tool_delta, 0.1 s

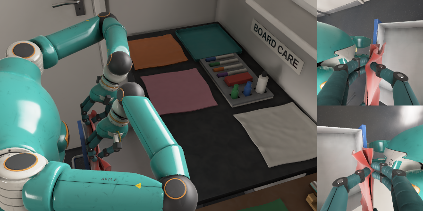R -187 738 582, -47 87 -14, -83 -49 -27, 1, tips 0 -8 143, 12 10 146, -12 11 146. L -231 739 731, -47 87 -15, 83 49 26, 3, tips 0 8 142, 12 -11 146, -12 -12 146. Base. Camera 1622, -1 68 73, 100 1 0

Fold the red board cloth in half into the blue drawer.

R502520502499501500499t500516492i500483492m500484493 L503480502502501500497t500485492i500515493m500517492 B500500500
